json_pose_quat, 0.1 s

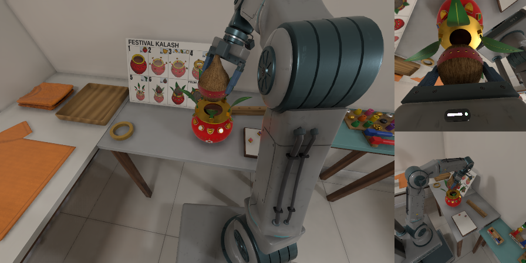R 457 125 261, -37 35 -86, -68 -73 0, 100. Base. Camera 0 155 557, 64 4 -77, 6 -100 0
{"arm": {"position": [0.457, 0.125, 0.261], "rotation": [0.098, -0.898, 0.354, 0.243], "gripper": 0.100}, "base": [0.000, 0.000, 0.000]}

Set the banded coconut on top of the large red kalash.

{"arm": {"position": [0.455, 0.119, 0.243], "rotation": [0.096, -0.898, 0.353, 0.243], "gripper": 0.080}}
